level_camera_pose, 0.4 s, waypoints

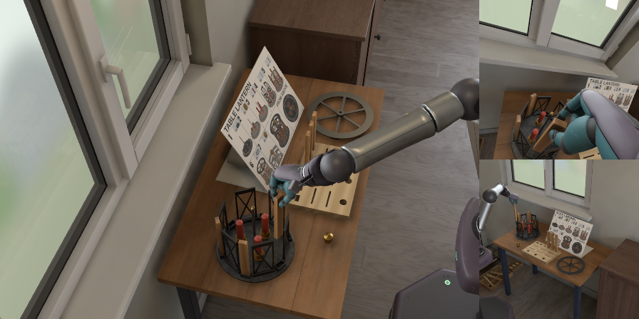R 34 1280 929, -22 96 -14, -66 -4 75, 1, tips 16 35 124, 17 57 125, 7 45 63, -10 42 56, -22 42 51. Base. Camera 1631, -4 77 64, 100 5 0
R508820482478596486434496575001t500500500i500500500m500500500r500500500l500500500 B500500500

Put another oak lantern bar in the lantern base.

R508849482478597486434495575000t502511497i501490496l501499501
